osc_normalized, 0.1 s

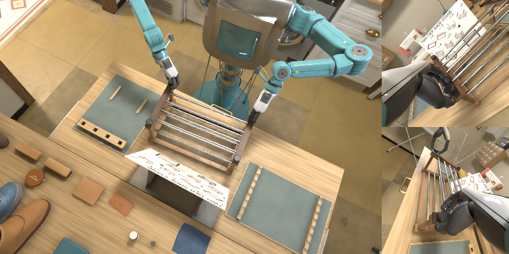R 474 -202 206, -1 0 -100, 56 83 0, 36, tips 15 21 124, 24 73 125, 6 72 125. L 479 203 209, 1 0 -100, -100 7 -1, 37, tips 15 -20 124, 24 -72 126, 6 -73 125. Base. Camera 1139 114 1271, -41 -12 -90, -39 92 5

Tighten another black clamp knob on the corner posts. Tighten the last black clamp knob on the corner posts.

[0.000, 0.000, 0.000, -0.002, 0.002, 0.280, 0.24, 0.000, 0.000, 0.000, 0.000, 0.000, 0.000, 0.000, 0.000, 0.000, 0.002, -0.002, -0.003, 0.000, 0.000, 0.280, 0.22, 0.000, 0.000, 0.000, 0.000, 0.000, 0.000, 0.000, 0.000, 0.000, 0.000, 0.000, 0.000]
